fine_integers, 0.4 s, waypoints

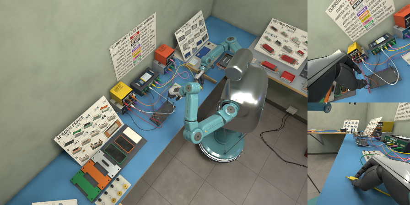R 367 -87 18, -47 40 -79, 65 76 0, 1, tips 16 35 124, 16 56 126, 6 45 63. L 469 309 305, 1 -3 -100, -100 -7 0, 11, tips 15 -28 125, 15 -66 125, 6 -43 74. Base. Camera 248 1055 1474, 24 -48 -85, -90 -44 -1
36741,-8661,1828,-8697,-23450,-3030,52,1560,3520,12421,1592,5638,12593,649,4505,6295,46896,30893,30467,22826,-21295,425,1142,1477,-2796,12466,1543,-6568,12539,613,-4308,7409,0,0,0

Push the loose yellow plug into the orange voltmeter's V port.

39091,-9333,7477,-10374,-23016,-3469,0,1609,4415,12141,1700,4743,12259,648,4508,6260,46889,30895,30472,22827,-21297,426,1115,1422,-2819,12387,1547,-6492,12530,602,-4319,7431,0,16,0
